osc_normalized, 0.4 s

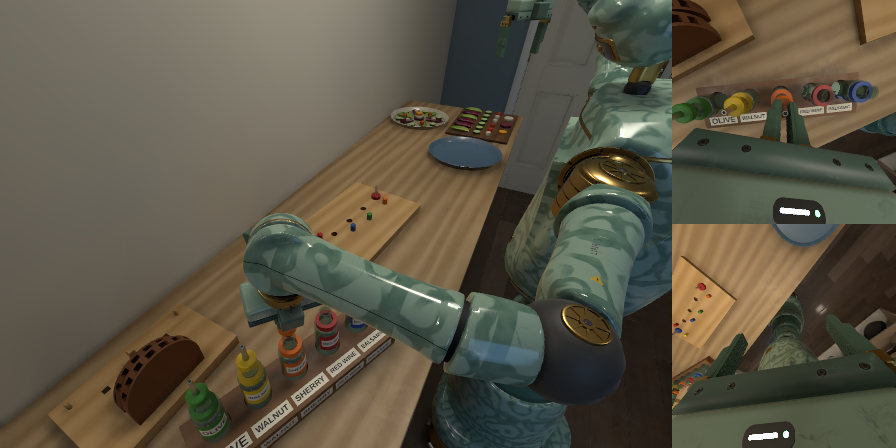R 310 -302 461, 0 0 -100, -56 -83 0, 110. L 399 593 202, 26 -16 -95, -55 -83 -1, 9. Base. Camera 131 814 653, 47 -64 -61, -82 -58 -2

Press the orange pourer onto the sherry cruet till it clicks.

[0.000, 0.000, 0.000, 0.000, 0.000, 0.000, -1.00, 0.005, -0.005, -0.023, 0.000, 0.000, 0.000, 1.00, 0.000, 0.000, 0.000]
